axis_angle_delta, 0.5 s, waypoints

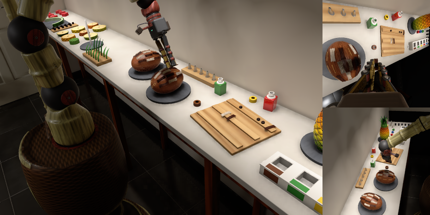R 488 21 1037, 8 -51 -86, 1 -86 51, 11. Base. Camera 48 -921 1510, 30 77 -55, 90 -43 -11

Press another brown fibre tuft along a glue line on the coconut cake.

position: -0.8 11.4 -2.5; rotation: -0.73 0.10 0.68 8.9; gripper: 0.9
base: 0.0 0.0 0.0
